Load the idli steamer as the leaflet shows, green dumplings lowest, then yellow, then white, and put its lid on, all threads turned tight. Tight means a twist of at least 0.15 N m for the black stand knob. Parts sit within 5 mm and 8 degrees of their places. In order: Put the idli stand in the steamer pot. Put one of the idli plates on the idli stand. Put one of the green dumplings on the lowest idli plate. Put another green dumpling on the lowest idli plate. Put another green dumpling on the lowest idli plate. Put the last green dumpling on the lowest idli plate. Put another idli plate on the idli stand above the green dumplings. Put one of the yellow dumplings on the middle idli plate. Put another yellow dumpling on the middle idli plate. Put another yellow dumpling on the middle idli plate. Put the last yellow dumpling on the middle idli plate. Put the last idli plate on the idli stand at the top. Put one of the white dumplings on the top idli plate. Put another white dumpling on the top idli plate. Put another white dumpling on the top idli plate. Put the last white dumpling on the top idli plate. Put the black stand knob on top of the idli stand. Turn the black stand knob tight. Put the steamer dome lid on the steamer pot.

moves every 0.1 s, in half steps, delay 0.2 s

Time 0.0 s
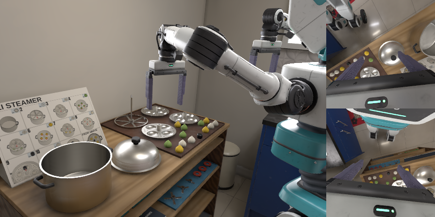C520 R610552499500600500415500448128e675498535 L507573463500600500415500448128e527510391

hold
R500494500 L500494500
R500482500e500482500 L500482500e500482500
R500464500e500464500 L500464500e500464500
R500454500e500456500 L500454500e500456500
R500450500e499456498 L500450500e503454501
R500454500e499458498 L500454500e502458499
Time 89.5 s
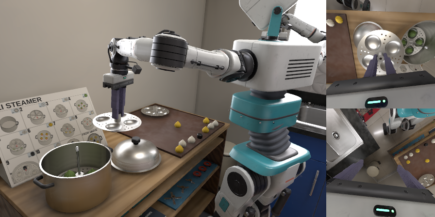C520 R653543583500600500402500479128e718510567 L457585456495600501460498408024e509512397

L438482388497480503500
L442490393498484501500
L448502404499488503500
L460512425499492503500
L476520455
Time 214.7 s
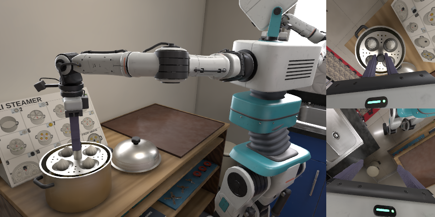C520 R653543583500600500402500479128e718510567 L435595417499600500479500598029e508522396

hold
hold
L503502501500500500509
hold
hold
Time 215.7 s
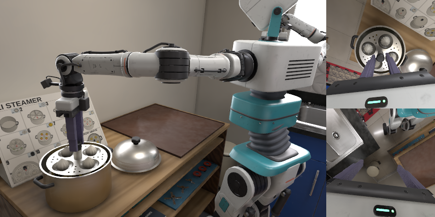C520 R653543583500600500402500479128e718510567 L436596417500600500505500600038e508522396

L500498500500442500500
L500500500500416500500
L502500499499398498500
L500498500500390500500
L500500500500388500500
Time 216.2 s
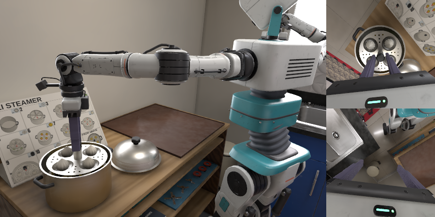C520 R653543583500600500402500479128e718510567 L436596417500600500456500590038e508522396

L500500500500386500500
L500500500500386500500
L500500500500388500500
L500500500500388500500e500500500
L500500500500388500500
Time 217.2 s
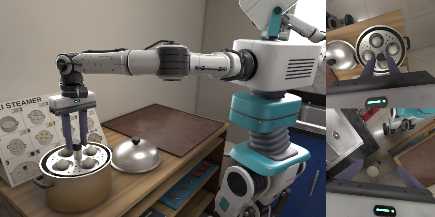C520 R653543583500600500402500479128e718510567 L436595417500600500449500414038e508520396

L500500500500388500500
L500500500500386500500
L500500500500386500500
L500500500500388500500
L500500500502388499500e498502501
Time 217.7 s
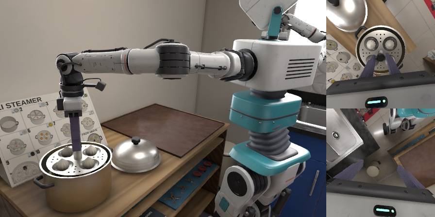C520 R653543583500600500402500479128e718510567 L436595417500600500553500415038e508519396

L500500500502388499500
L500500500500388500500
L500500500500388500500
L500500500500388500500
L500500500500390500500
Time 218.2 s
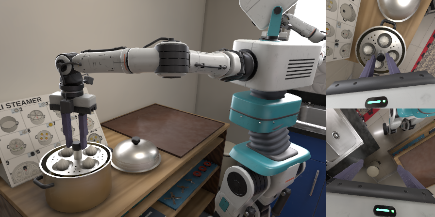C520 R653543583500600500402500479128e718510567 L436595417500600500599500516038e507518397

L500500500500406500500e498500501
L500500500500428500500
L500500500500460500500
hold
hold
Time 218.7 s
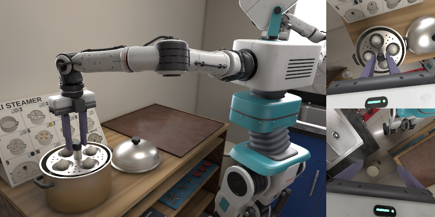C520 R653543583500600500402500479128e718510567 L436595417500600500562500579038e507518397

L500500500500500500497
hold
hold
hold
L500500500500500500497
hold
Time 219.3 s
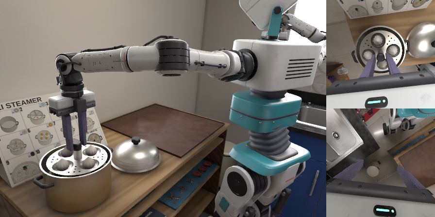C520 R653543583500600500402500479128e718510567 L436595417500600500560500580035e507518397

L500500500500500500497
hold
L500500500500500500497
hold
L500500500500506500500
L500502500500530500500
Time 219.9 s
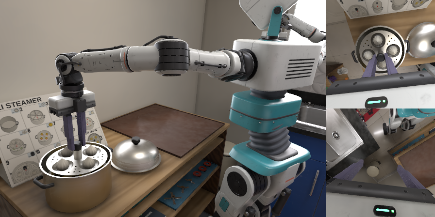C520 R653543583500600500402500479128e718510567 L436595417500600500560500580029e507518397

L500502500500558500500
L500502500500584500500
L500502500500602500500
L500502500500610500500
L500502500500612500500
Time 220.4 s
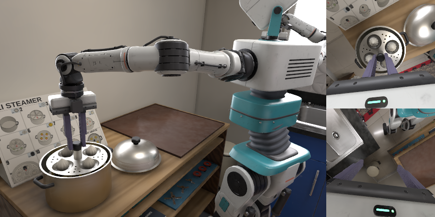C520 R653543583500600500402500479128e718510567 L436595417500600500595500531029e507518397

L500502500500614500500e499510498
L500502500500614500500
L500502500500612500500
L500502500500612500500
L500502500500612500500
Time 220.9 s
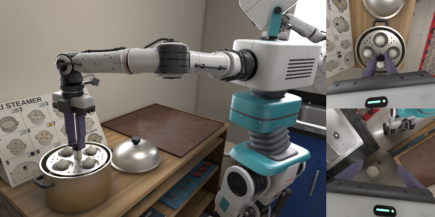C520 R653543583500600500402500479128e718510567 L436595417500600500579500439029e508519396

L500502500500612500500
L500502500500614500500
L500502500500614500500
L500502500500612500500e501510497
L500502500500612500500
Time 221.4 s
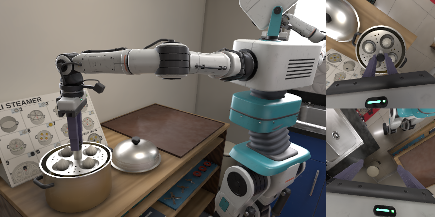C520 R653543583500600500402500479128e718510567 L436596417500600500483500401029e508520396

L500502500500612500500
L500502500500612500500
L500502500500612500500
L501502502500612500500
L501502502500614500500
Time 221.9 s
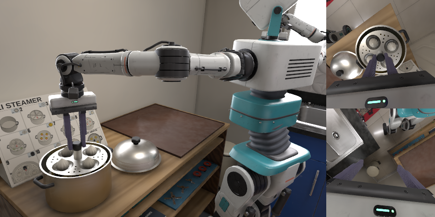C520 R653543583500600500402500479128e718510567 L436596417500600500406500467029e508521396

L500502500500614500500
L500502500500612500500e500508500
L500502500500612500500
L501502502500612500500
L501502502500610500500
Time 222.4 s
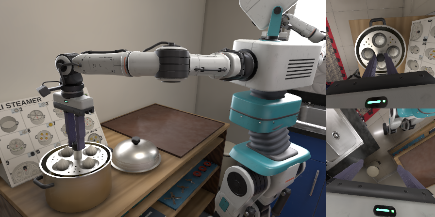C520 R653543583500600500402500479128e718510567 L436596417500600500426500568029e508522396

L500502500500594500500
L500502500500572500500
L500502500500540500500
hold
L500502500500502500500
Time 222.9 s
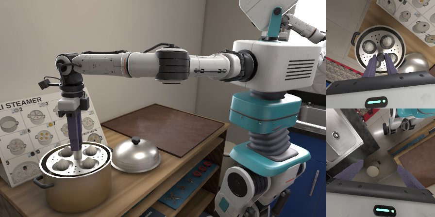C520 R653543583500600500402500479128e718510567 L436596417500600500504500600029e508522396

hold
hold
L500502500500498500509
hold
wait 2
L500500500500494500500
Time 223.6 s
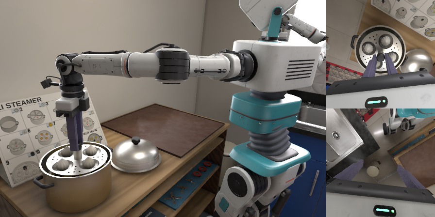C520 R653543583500600500402500479128e718510567 L436596417500600500505500600035e508522396

L500500500500470500500
L500498500500442500500
L498498501500416500500
L498500501500398500500e500502500
L500500500500390500500
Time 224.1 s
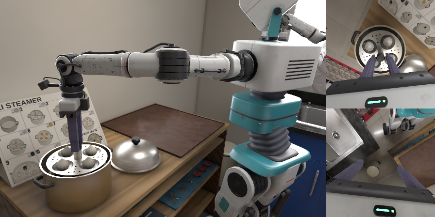C520 R653543583500600500402500479128e718510567 L436596417500600500474500597038e508522396

L500500500500388500500
L500500500500388500500
L500500500500388500500
L500500500500388500500e498500501
L500500500500388500500
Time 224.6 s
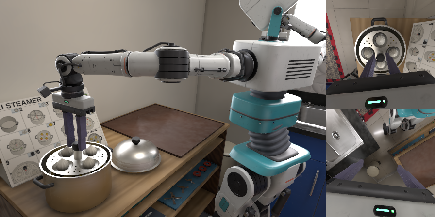C520 R653543583500600500402500479128e718510567 L436596417500600500403500525038e508521396

L500500500500388500500
L500500500500388500500
L501500502500390500500e498500501
L500500500500392500500
L500500500502408499500
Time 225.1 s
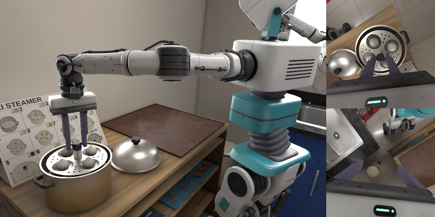C520 R653543583500600500402500479128e718510567 L436596417500600500432500427038e508521396

L500500500502428499500
L500500500500460500500
hold
L500500500500498500500
hold
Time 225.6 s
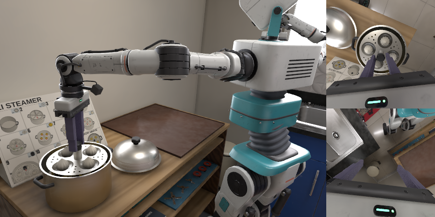C520 R653543583500600500402500479128e718510567 L436596417500600500489500401038e508520396

hold
L500500500500502500493
hold
hold
hold
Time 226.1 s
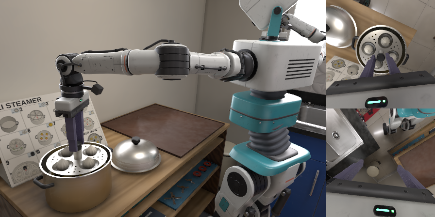C520 R653543583500600500402500479128e718510567 L436596417500600500489500401038e508520396

hold
L500500500500500500493
hold
hold
L500500500500504500500
